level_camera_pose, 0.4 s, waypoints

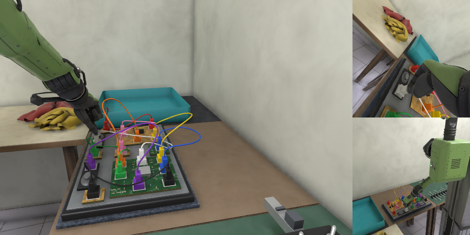R -261 273 687, 26 96 8, -16 -4 99, 0, tips 14 43 123, 17 52 124, 6 44 65, -10 43 57. Base. Camera 359, 0 32 95, 100 1 0
R435568422526596508484496599000t500500500i500500500m500500500r500500500 B500500500

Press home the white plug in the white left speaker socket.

R435569421527596506484498599000t501496501i499505501m500500503r500499504
